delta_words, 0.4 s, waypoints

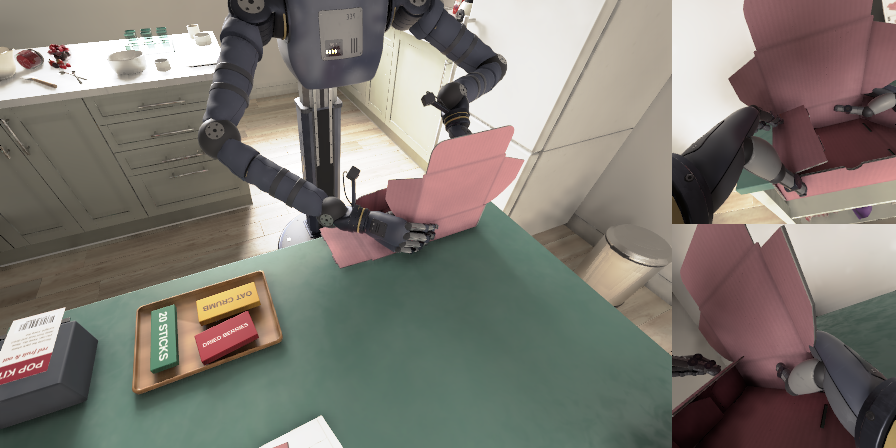R 207 507 515, 91 30 28, 37 -31 -88, 0, tips 21 51 117, 21 63 127, 4 58 125, -13 53 122, -28 54 109. L 292 478 646, -24 88 -40, -51 24 83, 96, tips 15 12 123, 20 -104 125, 5 -107 125, -12 -107 122, -28 -104 102. Base. Camera 1419, 0 70 72, 100 0 0

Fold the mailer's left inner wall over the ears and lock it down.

R right 5 down 7 tipleft 1t500497500i500502500m500502500r500503500l500503500 L down 16 near 2 tipaway 3 tipleft 2t500500500i501498500m497504502r500500500l500500500 B500500500
